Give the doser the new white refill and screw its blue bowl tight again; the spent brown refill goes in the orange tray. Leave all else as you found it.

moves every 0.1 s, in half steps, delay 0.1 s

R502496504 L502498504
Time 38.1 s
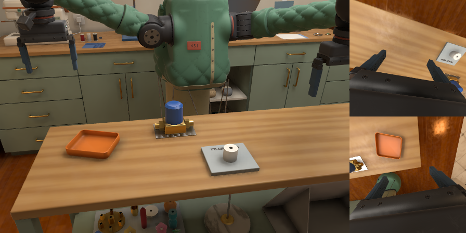C528 R411565436500600500402500478110e352509550 L598575418500600500402500478110e668535524

B502500501
B508500503
B515500505
B522500507
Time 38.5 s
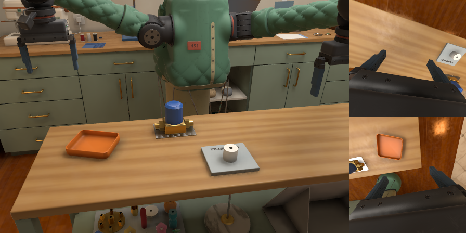C528 R413565433500600500403500478110e354508545 L601574416500600500403500478110e670535522

B527500509
B529500510
B529501510
B527501510
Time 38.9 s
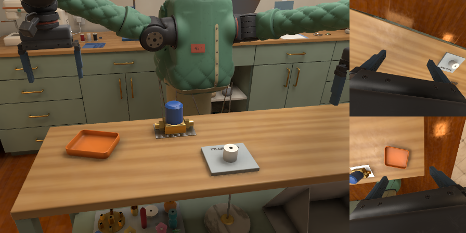C528 R420565419500600500403500475110e358508533 L608576407500600500403500475110e674535516

B523500508
B517500506
B509500503
L500494504
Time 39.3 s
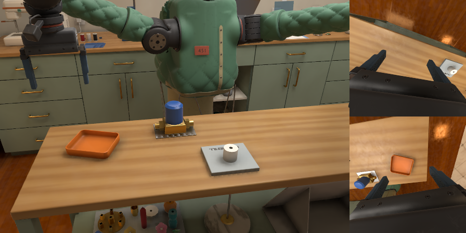C528 R427565409500600500404500473110e362509520 L615575401500600500404500473110e679535511

hold
hold
hold
hold
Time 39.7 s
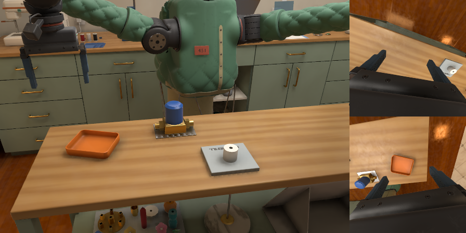C528 R427565409500600500404500473110e362509519 L615574402500600500404500473110e679535510

hold
hold
hold
hold
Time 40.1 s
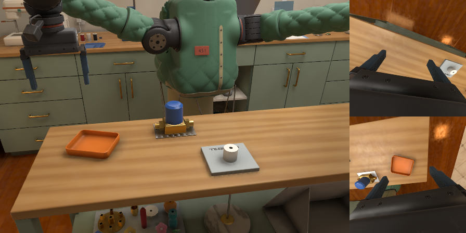C528 R427565409500600500404500473110e362509519 L615575401500600500404500473110e679535510

hold
R510504509495490498497 L473500514500530500500
R520512515489478496491 L439502526500564500496
R525520524484470494500 L412502538500590500500e476514473
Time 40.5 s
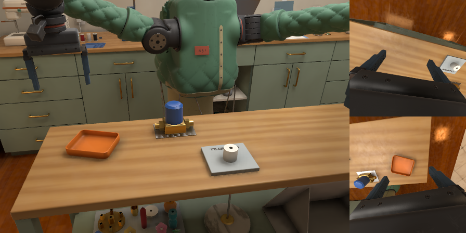C528 R429567410502600497406500466101e360512520 L609575403500600500400500496110e678536509

R534524529482462493494 L396502542500606500493e470512470
R541530535480456489500 L389504545500616500500e465514465
R545532535478452485493 L392504547501618502500e462516462
R546532537480452483500 L393504546501616502500e458522459
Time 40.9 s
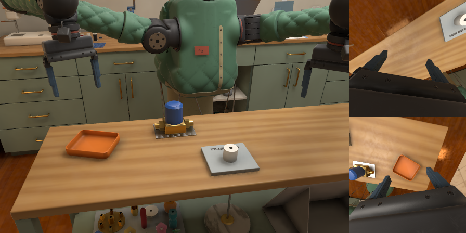C528 R436572416510598486418500442089e353523523 L589576411501600500422501562103e674537505

R547532539481450482494 L392506547501614502495e453522457
R550530540483450481500 L391506545500616500500e448522455
R550532541484450478493 L389504545500618500497e444520455
R549532542488450477500 L390504547500618500500e436520451
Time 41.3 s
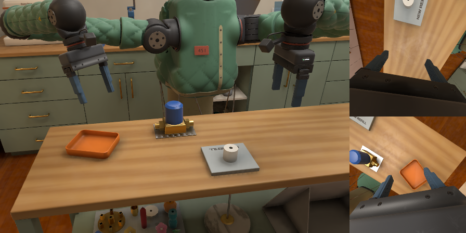C528 R447581424533592480449500414075e345554526 L562578422500600500507500600095e663541495

R547532543490452476495 L392502547501616502500e435520454
R549532544492454475500 L392504547501616502500e430520454
R548534545494454476495 L392504547500618500495e423522452
R545536544497458477500 L391504545500618500500e419526452
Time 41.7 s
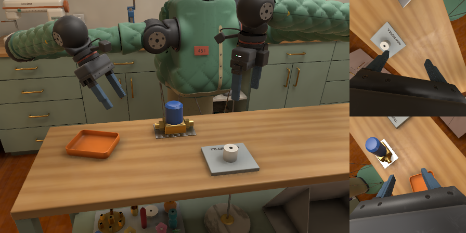C528 R456588432552585488477500403065e343570527 L541579430500600500574500568090e654543489

R543538540498464479496 L391506545501614502500e416524456
R542538536498468481500 L390508547501616502500e413522459
R539538535502470484500 L388510548500616500495e407526460
R535534531501476487500 L390516547498610501500e405530462
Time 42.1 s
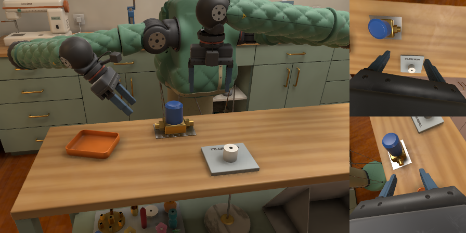C528 R466598440566575505507500400061e343575528 L514582440501600500597499477085e633548478

R528530525500482489497 L397522544499600503500e408530468
R519524520501488493500 L414524537501582502500
R513514514502494495500 L441518525500556500500
R514510512501496497500 L470516515500530500500
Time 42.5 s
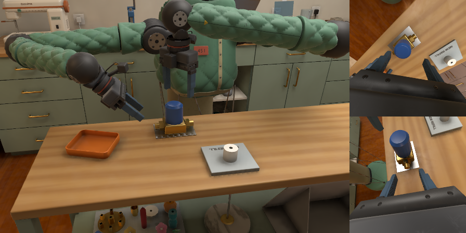C528 R470603443569571511516500401058e343570527 L497586447500600500570500429085e620551474

R512510508 L492514508
R509504505
R502500506 L503500501
hold
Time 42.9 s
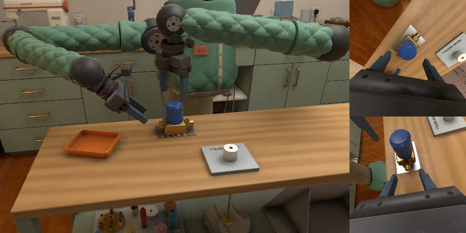C528 R472605444569571513517501401058e344563526 L495589448500600500564500423085e616554473

L499498503
hold
hold
L503496503
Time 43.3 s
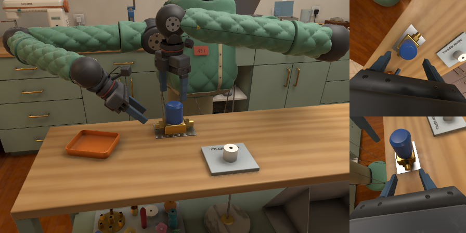C528 R472605444570571512517500401058e344564526 L494589448500600500564500423085e616554473

L504494505
L504494505
hold
hold
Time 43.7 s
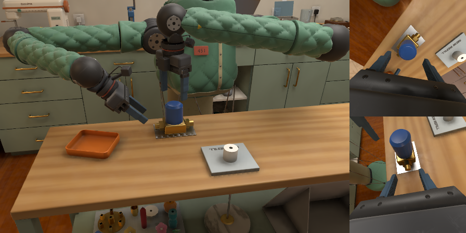C528 R472605444570571512517500401058e344564526 L495589448500600500564500423085e617554473

R523516508498500501496 L502532504500506500491
R544536512498500501487 L502566504500510500484e500544496
R551544513 L505574502501508502500e503546497
R544540512 L503562503498504501493
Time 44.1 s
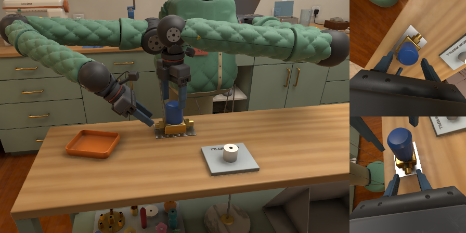C528 R478611445569571512517500401045e346552522 L495598448500600500561500421069e617558473

R528526510 L499540503
R513510505 L499518503500500500500
R503498503
L502498504
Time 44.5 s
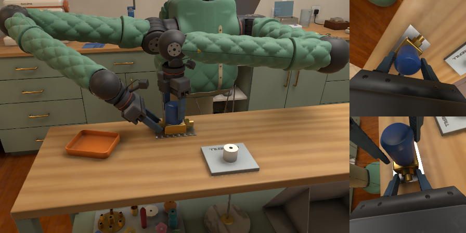C528 R483616446569571512517500401045e350543516 L495606448500600500560500420067e618563472

hold
R500498504500500500473 L501498502500500500476
hold
L501496502
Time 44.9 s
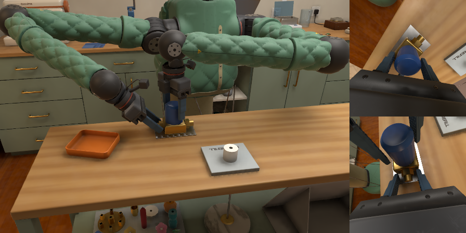C528 R484616446569571512517500402037e351543516 L495606448500600500560500420067e618563472

hold
R501496502
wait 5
L501494502
hold
hold
L501494502498466501500
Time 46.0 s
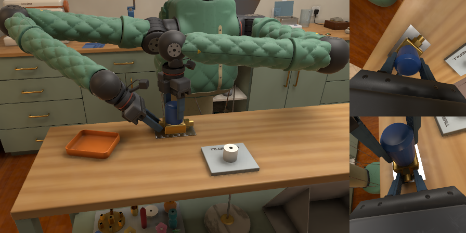C528 R484616446569571512517500402032e351543516 L495606448500600500560500420056e618563472

L501494502498428501500
L501494502500404500500e493494499
L502494504500394500500
L502494504500390500500
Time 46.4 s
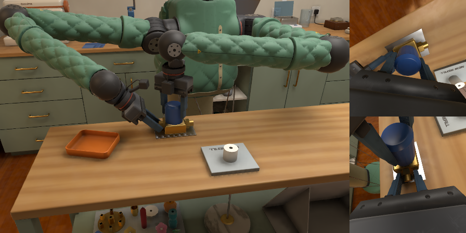C528 R484616446569571512518500402032e351543516 L495606448500600500596500471056e618562472

L502494504500388500500e493496499
L502494504499390498500
L502494504499390498500e488490498
L502494504500388500500
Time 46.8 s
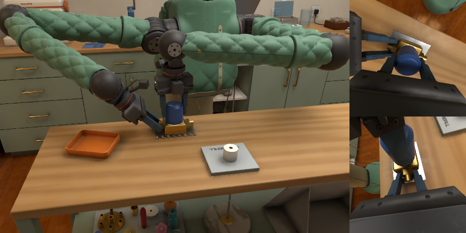C528 R484616446569571512518500402032e351543516 L495606448500600500591500541056e618561473

L502494504500390500500e488490498
L502494504499388498500
L502494504500390500500
L502494504500392500500e488490498
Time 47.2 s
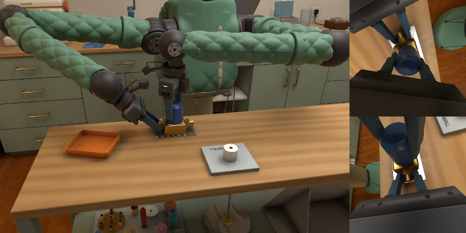C528 R484616446569571512518500402032e351543516 L495606448499600500523500597056e619558473

L502494504502390499500
L502494504502388499500
L502494504502390499500e491486499
L502494504502390499500
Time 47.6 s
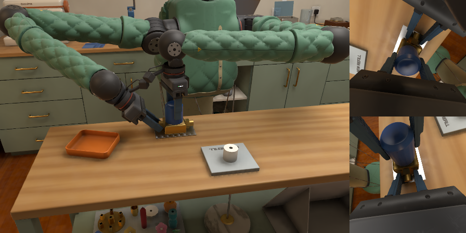C528 R484616446569571512518500402032e351543516 L495606448500600500445500583056e619554473

L502494504502390499500
L502494504500390500500
L502494504500390500500e491486499
L502494504501392502500
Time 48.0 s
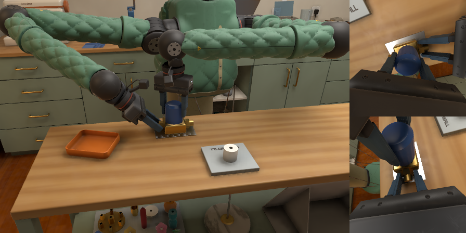C528 R484616446569571512518500402032e351543516 L495606448500600500402500517056e618550474

L502494504501390502500e489484500
L502494504501390502500
L502494504501390502500
L502494504501388502500e492484501
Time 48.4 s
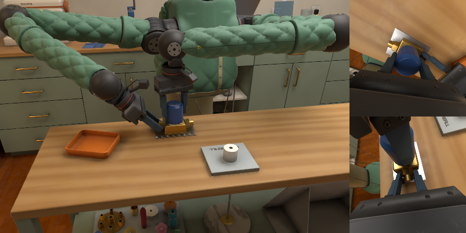C528 R484616446569571512518500402032e351543516 L495606448500600500414500448056e618547474

L501494502501392502510
L501494502500418500509
L501494502500454500500
L501496502501514502500
